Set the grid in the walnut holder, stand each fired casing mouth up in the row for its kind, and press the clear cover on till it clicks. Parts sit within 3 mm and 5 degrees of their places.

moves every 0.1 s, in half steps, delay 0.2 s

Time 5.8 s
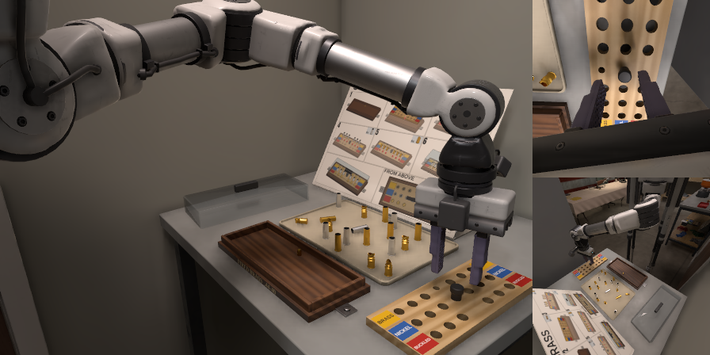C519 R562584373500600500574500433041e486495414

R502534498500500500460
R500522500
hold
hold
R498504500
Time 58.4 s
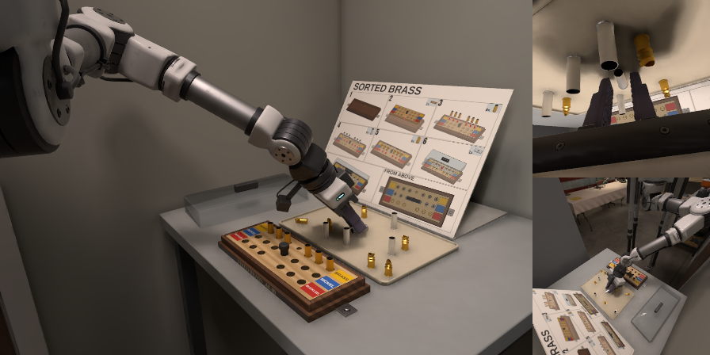C519 R540593433555582517471499596022e431497427

hold
hold
R500496500
R500478500
R498454500500498502500
R492436499498490506500
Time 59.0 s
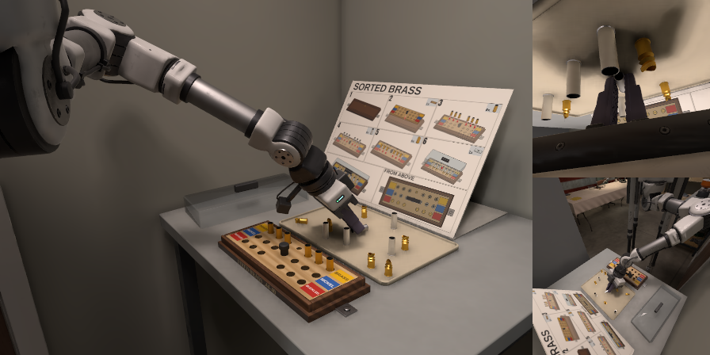C519 R540593433555582517471499596010e431497427

R484430497495478512500
R472450494488458523500e511456491
R458474491480440535500e528480496
R451494491471426538500e538488498
R447500490465422538500
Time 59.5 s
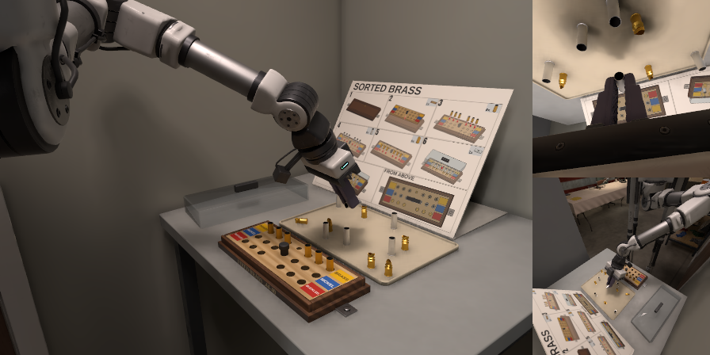C519 R535578432536590523446500584010e433484425

R445502488460422533500
R447500488456422527500
R447502490453420521500
R445502490451420515500
R445502490449422507500
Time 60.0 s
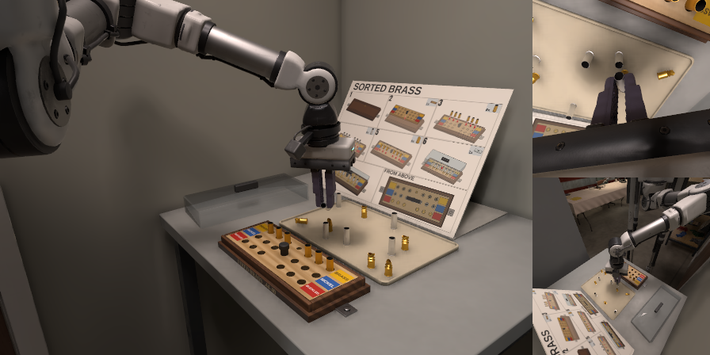C519 R523578430503600505407501537010e438483425

R447500490448422501500
R447500490448422493500
R447502490451422485500
R447502490455422477500
R447500490458422473500e353556448
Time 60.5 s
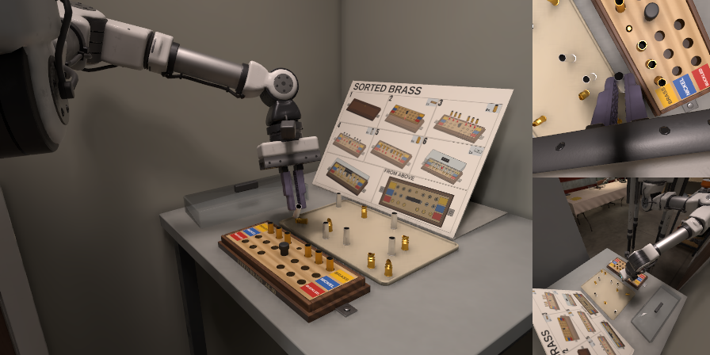C519 R509578427513592464406500467010e422493425

R447500490462424467500e348560428
R447500490466424462500e350568408
R452504491474430462500
R458510491480440465500
R474522494489462477500
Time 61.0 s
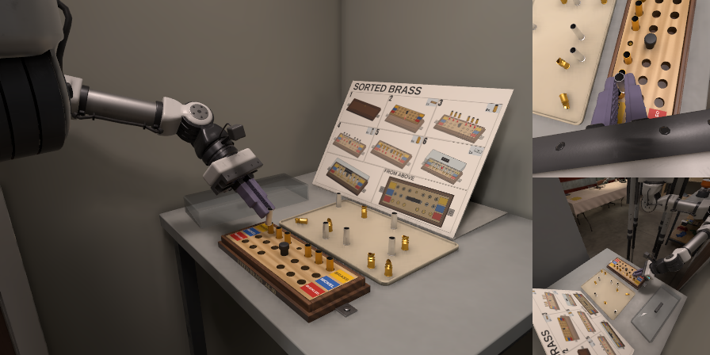C519 R495579424564567462448501414010e385508410

R488530497495482490500
R498522500
hold
hold
R500500500
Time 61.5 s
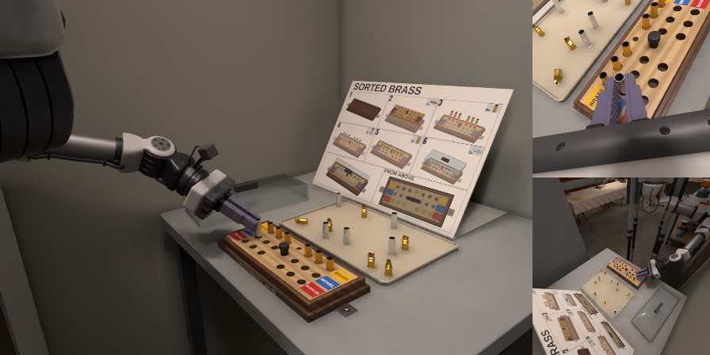C519 R491584423580555475470500405010e370520395

hold
R500500502
R498500502
R498504502
R500510500
R500512500
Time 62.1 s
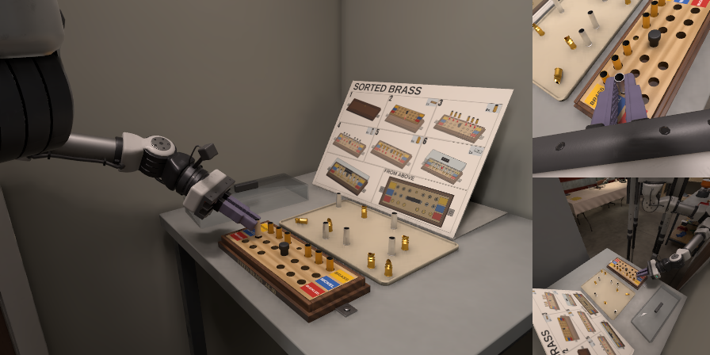C519 R490584424579555475470500405010e370520395

R500512500
R500512500
R500514500500500500510
R500510500500500500509
hold
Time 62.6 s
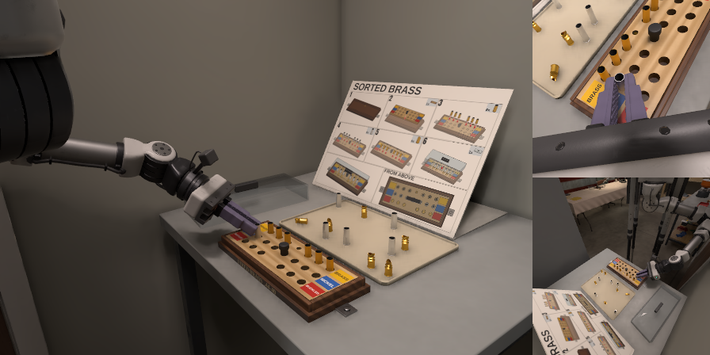C519 R490587424579555475470500405010e370522395

hold
R500500500
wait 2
R500478500
R504458502502498502500
R515452513503488508500
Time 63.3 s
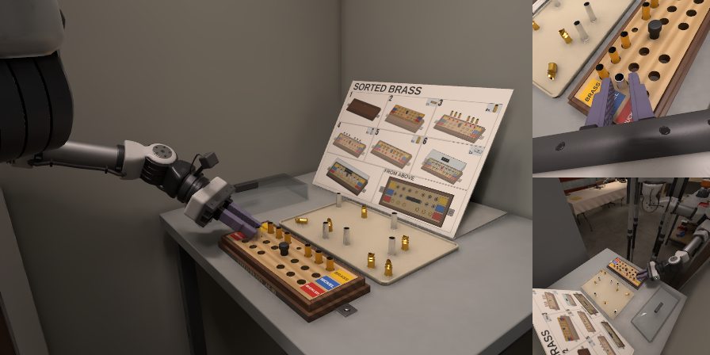C519 R490587423579555475470500405019e371523395

R530462526505478518503
R547480545504466530500
R560494556503458538500e621324584
R568500561503454540500e669312577
R570498561501452540500e707316554
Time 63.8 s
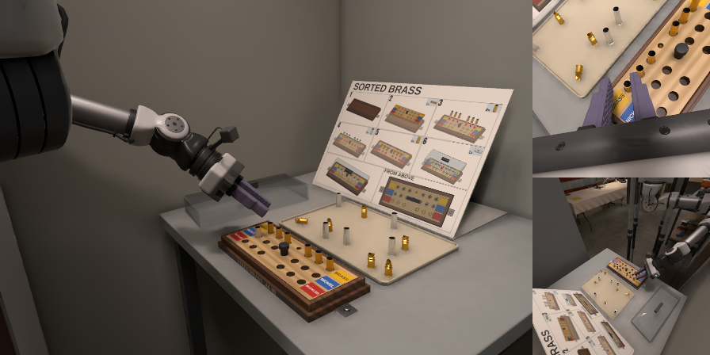C519 R499579432570571493491499400022e384493407

R572496565497450542500e721350527
R574496569493448544500e693414515
R575498573489448543500e647486522
R573498573485446543500e610542535
R572498569481446541500e597580542
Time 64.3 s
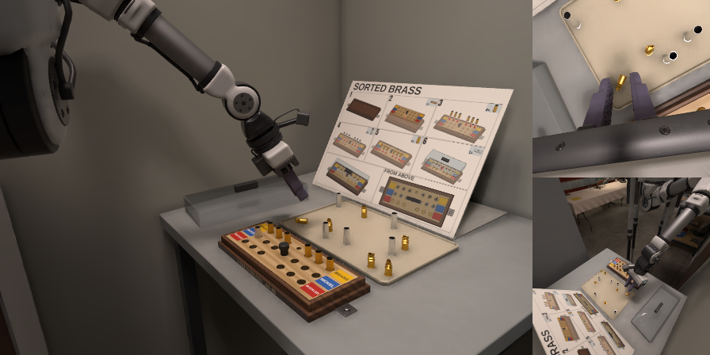C519 R518578449538591514533500406022e430465417

R572500567477448539500e602602539
R564508560476454534500e608608527
R551518549478462529500e608594511
R532530532485472519500
R515538515491486509500
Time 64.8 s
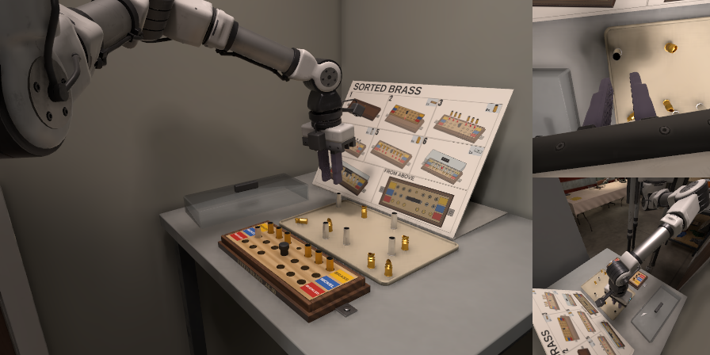C519 R534578464506600506567500426022e451484424

R502536504
hold
hold
hold
hold
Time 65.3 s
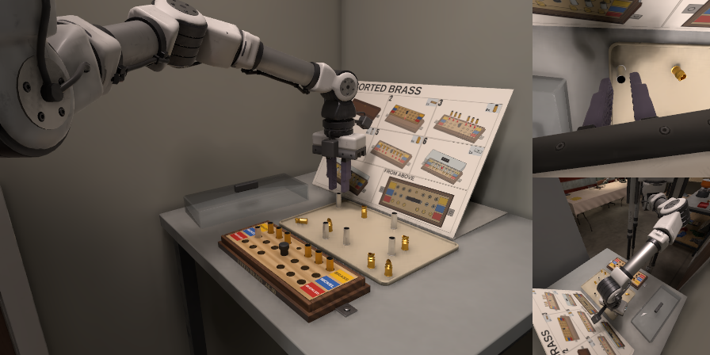C519 R537584467500600501573501432022e462495424

R498512500
R498522500
R500526500
R502522500
R500514500
R500506500
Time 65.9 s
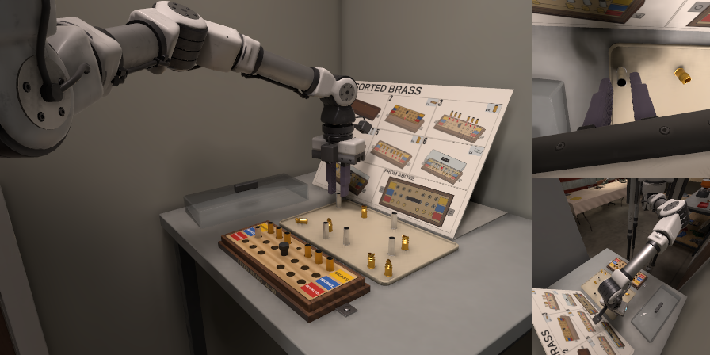C519 R536588467500600501573501432022e463497425

hold
R500500500500500500484
hold
hold
hold
hold
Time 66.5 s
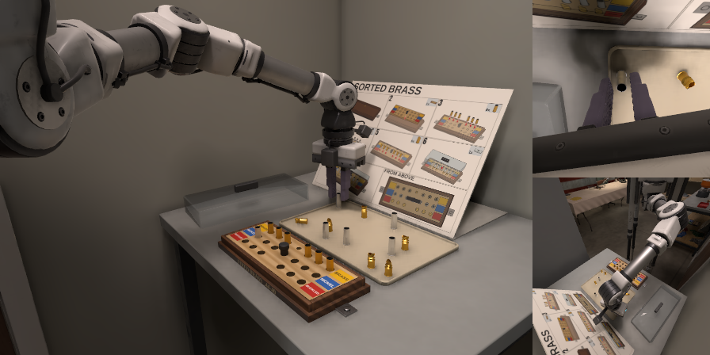C519 R536590467500600501573501432022e463498425

hold
R500496500
R500478500
R500456498
R493440491500496500500
R479438479500492500500
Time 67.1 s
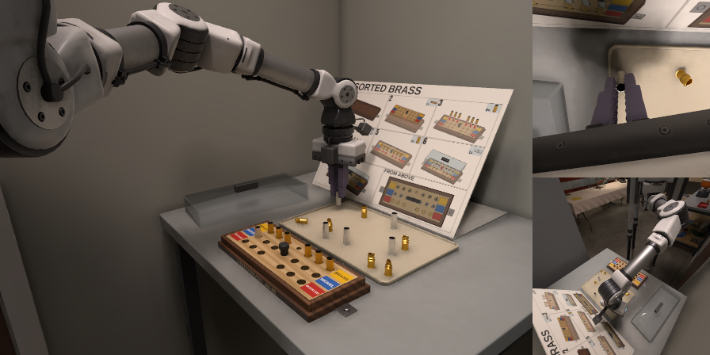C519 R536587467500600501573501432010e463497425

R461458457500486500500
R444480436498482500500e428454501
R433496423498478500500e418468503
R429500419498474500500e412482502
R429500417500474500500e412490500
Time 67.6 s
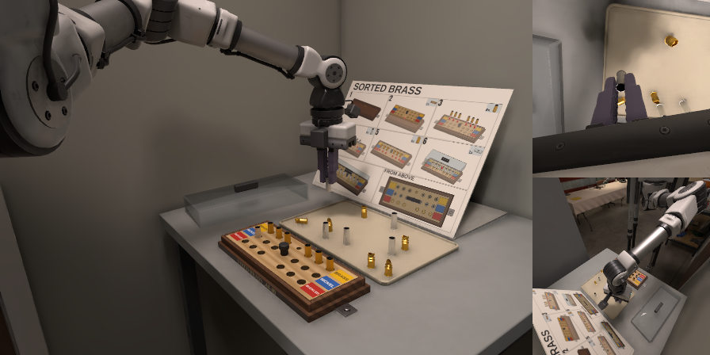C519 R528576457500600501580501440010e452485424

R429500417500474502500e412500498
R429500417498474502500e414508496
R429502417498474500500e418504491
R429502419498476500500e419510489
R431502421500476500500e427504485
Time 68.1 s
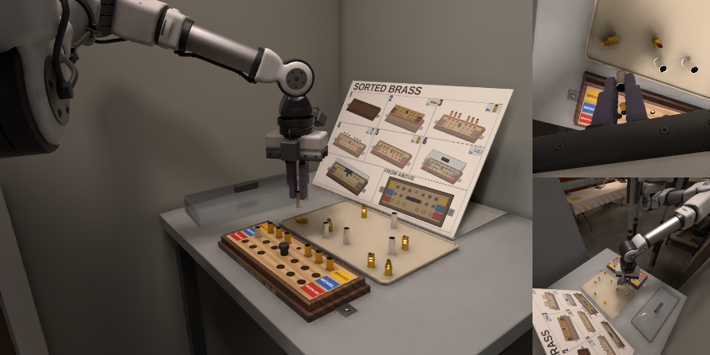C519 R510576436500600501592500460010e429482424

R440510432500478500500
R453520447500484500500
R472532468498490502500
R489536487
R498526498
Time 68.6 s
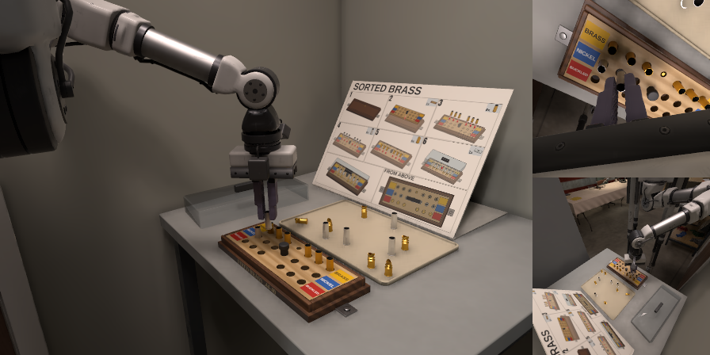C519 R495579418500600501597500477010e413482420

hold
hold
hold
hold
R500502500
R500506500
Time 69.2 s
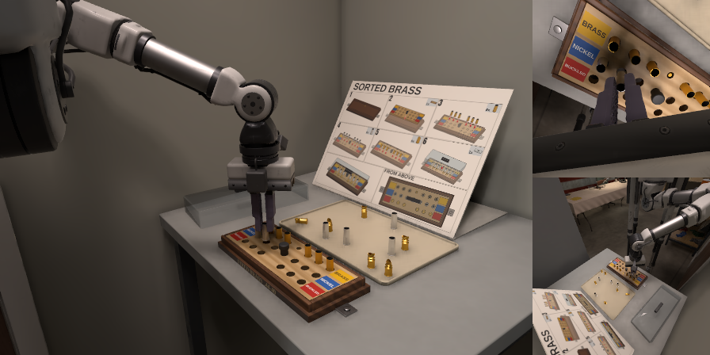C519 R495583418500600500598500478010e413484421

R500510500
R500512500
R500512500
R500510500
R500510500
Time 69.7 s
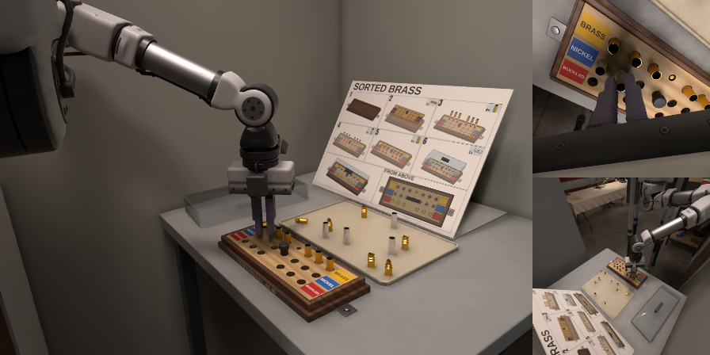C519 R494585418500600500598500478010e414485421

R500512500500500500510
R500508500500500500509
hold
hold
hold
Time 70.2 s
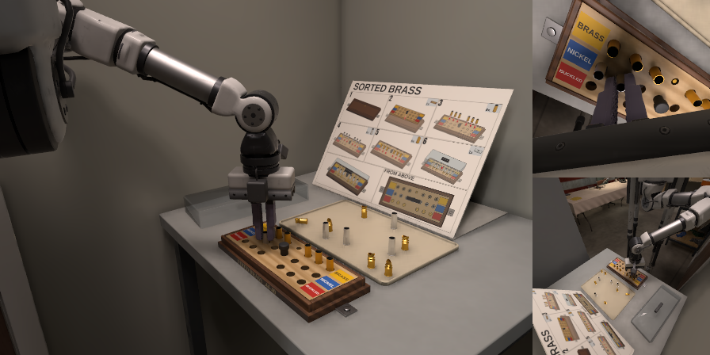C519 R494588418500600500598500478010e414487422

hold
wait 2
R502478500
R508458503
R533456512
R563472522500500500503
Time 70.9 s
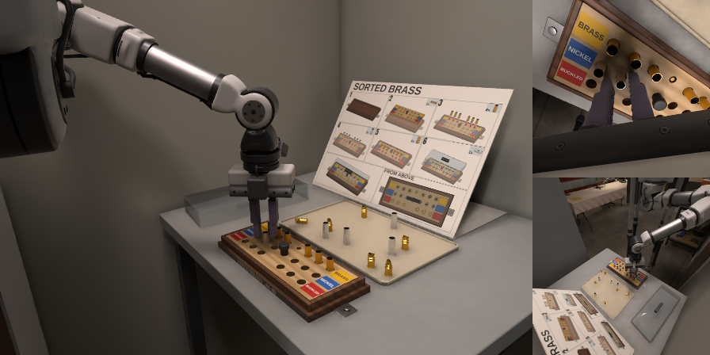C519 R495585418500600500598500478019e414486422

R590486532
R602496537
R600504535
R586510530500500498500
R557522520
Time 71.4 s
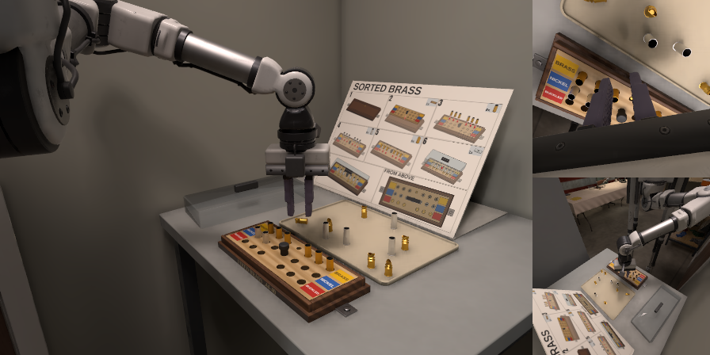C519 R516580426499600500598501478022e432487426

R525530512
R506522504
hold
hold
R500512500
